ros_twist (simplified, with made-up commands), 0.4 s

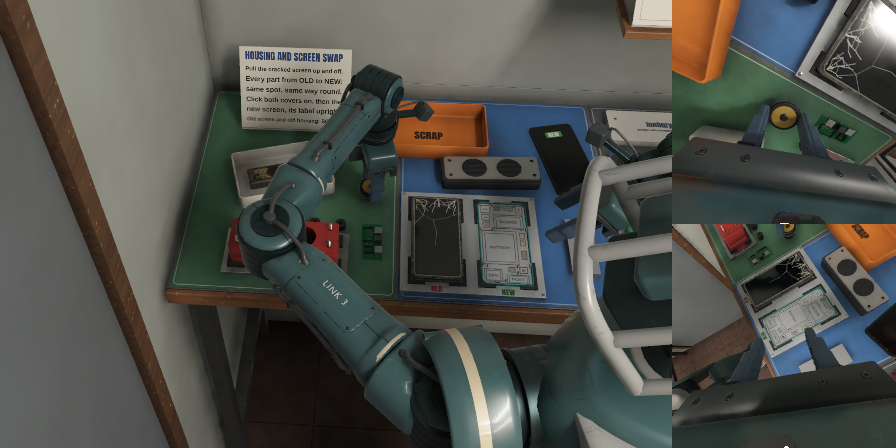R 349 -29 136, 30 51 -81, 86 -51 -1, 57. L 551 206 37, 1 0 -100, -100 -2 -1, 40. Base. Camera -308 417 1010, 62 -11 -77, -17 -98 0

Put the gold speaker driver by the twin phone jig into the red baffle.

right_twist: {linear: {x: 0.000, y: 0.000, z: 0.000}, angular: {x: 0.00, y: 0.00, z: 0.00}}
right_gripper: {position: 0.057}
left_twist: {linear: {x: 0.000, y: 0.001, z: 0.073}, angular: {x: 0.00, y: 0.00, z: 0.00}}
left_gripper: {position: 0.032}
cmd_vel: {linear: {x: 0.000, y: 0.000}, angular: {z: 0.000}}
